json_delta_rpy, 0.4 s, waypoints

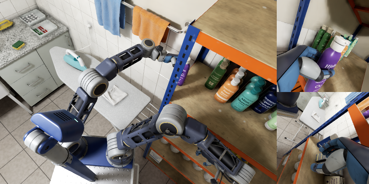R 167 -548 1249, 0 0 -100, 86 50 0, 37, tips 12 14 105, 18 64 105, 3 65 105, -11 64 102. L 527 -424 1478, -80 -55 -25, -57 82 0, 27, tips 15 -19 104, 18 -58 105, 3 -59 104, -10 -58 102. Camera -32 -202 2106, 54 -1 -84, 7 -100 6

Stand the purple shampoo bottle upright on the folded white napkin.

{"right": {"position": {"x": -0.3, "y": 0.6, "z": -0.1}, "rotation": {"roll": 0.1, "pitch": 0.0, "yaw": 0.2}, "thumb": {"thumb_x": 0.2, "thumb_y": 0.1, "thumb_z": 0.0}, "middle": {"middle_x": 0.0, "middle_y": 0.5, "middle_z": -0.3}, "ring": {"ring_x": 0.0, "ring_y": 0.1, "ring_z": 0.0}}, "left": {"position": {"x": 15.7, "y": 61.1, "z": -90.0}, "rotation": {"roll": 0.7, "pitch": -0.2, "yaw": 0.9}, "grip": 0.12, "thumb": {"thumb_x": -0.8, "thumb_y": -19.9, "thumb_z": -5.6}, "index": {"index_x": -0.6, "index_y": 13.4, "index_z": -4.1}, "middle": {"middle_x": 0.0, "middle_y": 3.1, "middle_z": -1.0}, "ring": {"ring_x": 0.1, "ring_y": 3.6, "ring_z": -0.8}}}
